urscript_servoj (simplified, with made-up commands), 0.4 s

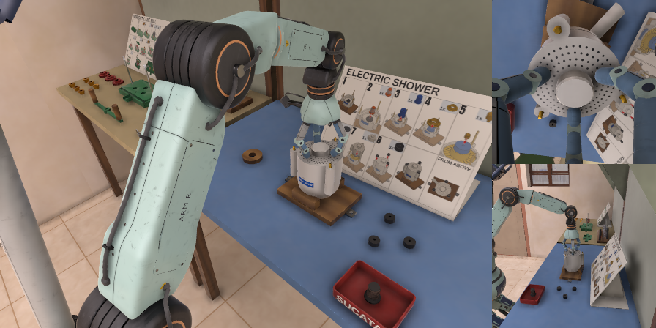R joints -2 21 80 0 67 25, 530 20 168, 2 0 -100, 92 -39 2, 58, tips 0 -38 146, 31 18 146, -32 19 146. Torso joints 185. Camera -94 -310 658, 58 55 -60, 62 -77 -11
servoj([-0.0371, 0.3604, 1.3959, -0.0029, 1.1773, 0.4341])
rq_move(151)
set_thumb([0.000, -0.038, 0.146])
set_index([0.031, 0.018, 0.146])
set_middle([-0.032, 0.019, 0.146])
set_torso([0.185])

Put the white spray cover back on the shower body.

servoj([-0.0369, 0.3593, 1.3996, -0.0022, 1.1739, 0.4336])
rq_move(243)
set_thumb([0.000, -0.015, 0.139])
set_index([0.004, 0.002, 0.135])
set_middle([-0.004, 0.003, 0.135])
